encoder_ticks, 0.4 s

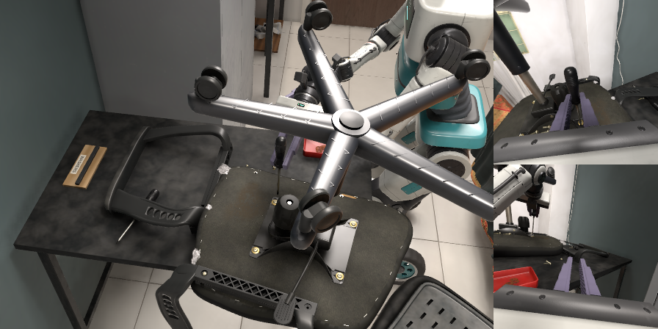R joints 20 15 -63 100 -36 -11 -120, 455 169 828, 59 81 0, 81 -59 0, 18. L joints 23 10 13 119 -53 -95 32, 427 572 961, 19 91 -38, 98 -22 -3, 21. Torso joints 277. Base. Camera 338 1448 1845, 13 -69 -72, -98 -21 2
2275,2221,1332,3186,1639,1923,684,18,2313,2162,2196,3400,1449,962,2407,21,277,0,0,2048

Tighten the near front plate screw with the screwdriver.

2275,2221,1332,3186,1639,1924,684,18,2308,2155,2195,3402,1435,964,2429,0,277,0,0,2048
